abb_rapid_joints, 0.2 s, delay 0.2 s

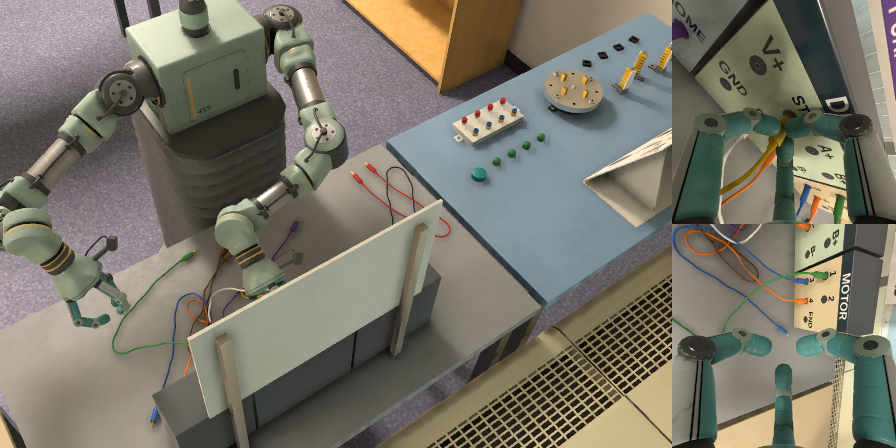R joints 42 66 -5 100 128 -120 86, 492 -450 1088, 46 32 -83, 83 -48 28, 27, tips 0 -22 133, 19 11 132, -19 10 133. L joints 84 -11 -103 74 57 -97 -51, 644 -152 976, 86 2 -52, 52 1 86, 9, tips 0 10 131, 12 -6 132, -12 -6 132. Torso joints 380. Base. Camera 1300 -538 2317, -49 37 -79, 57 82 3
T_ROB_R: MoveAbsJ [41.6,66.4,-4.9,100.4,127.7,-120.4,86.0], vmax, fine, tool0;
T_ROB_R: g_MoveTo 27.2;
T_ROB_R: Set_thumb [0.0,-21.6,132.6];
T_ROB_R: Set_index [18.8,10.8,132.3];
T_ROB_R: Set_middle [-18.7,10.3,132.9];
T_ROB_L: MoveAbsJ [84.2,-11.4,-102.6,73.9,57.1,-97.4,-50.7], vmax, fine, tool0;
T_ROB_L: g_MoveTo 8.6;
T_ROB_L: Set_thumb [0.0,10.0,131.2];
T_ROB_L: Set_index [11.6,-6.1,132.1];
T_ROB_L: Set_middle [-12.5,-6.0,131.7];
Set_torso [380.1];
Set_base [0.0,0.0,0.0];

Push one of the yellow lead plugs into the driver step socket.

T_ROB_R: MoveAbsJ [41.8,66.2,-5.1,100.1,127.6,-120.5,85.9], vmax, fine, tool0;
T_ROB_R: g_MoveTo 27.1;
T_ROB_R: Set_index [18.4,10.1,132.4];
T_ROB_R: Set_middle [-18.9,10.3,133.0];
T_ROB_L: MoveAbsJ [83.6,-11.7,-104.2,72.3,52.5,-95.8,-49.9], vmax, fine, tool0;
T_ROB_L: g_MoveTo 0.0;
T_ROB_L: Set_thumb [0.0,4.9,126.1];
T_ROB_L: Set_index [-1.4,0.8,122.1];
T_ROB_L: Set_middle [0.6,1.0,122.7];
Set_base [0.1,0.0,0.0];
